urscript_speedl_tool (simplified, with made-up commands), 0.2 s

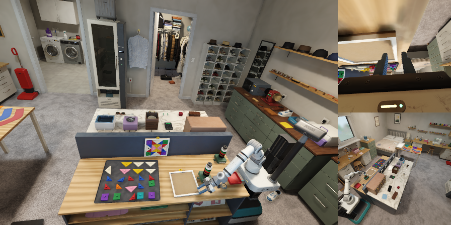R 407 1200 748, -70 70 -14, 20 0 -98, 30. Base. Camera 1255, 7 53 85, 99 -13 0

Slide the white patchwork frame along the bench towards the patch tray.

speedl(in_tool([0.010, -0.004, 0.008, 0.00, 0.00, 0.00]), a=5)
rq_move(184)
set_base([0.000, 0.000, 0.00])
